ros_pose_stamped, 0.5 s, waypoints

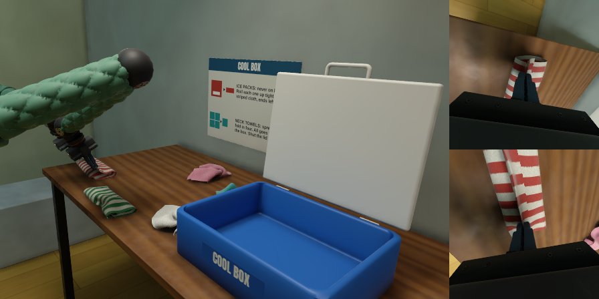R 621 -28 52, 45 -7 -89, 88 -14 46, 3. L 649 150 52, 45 -7 -89, 88 -14 46, 3. Camera -76 -1317 525, 74 61 -27, 64 -77 3
right_pose: {position: {x: 0.6208, y: -0.0284, z: 0.0519}, orientation: {x: 0.739, y: 0.632, z: 0.153, w: 0.179}}
right_gripper: {position: 0.0026}
left_pose: {position: {x: 0.6487, y: 0.1498, z: 0.0516}, orientation: {x: 0.739, y: 0.632, z: 0.154, w: 0.178}}
left_gripper: {position: 0.0027}

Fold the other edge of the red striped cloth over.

right_pose: {position: {x: 0.6085, y: -0.0257, z: 0.0376}, orientation: {x: 0.738, y: 0.630, z: 0.157, w: 0.182}}
right_gripper: {position: 0.0050}
left_pose: {position: {x: 0.6367, y: 0.1521, z: 0.0378}, orientation: {x: 0.738, y: 0.631, z: 0.156, w: 0.181}}
left_gripper: {position: 0.0054}
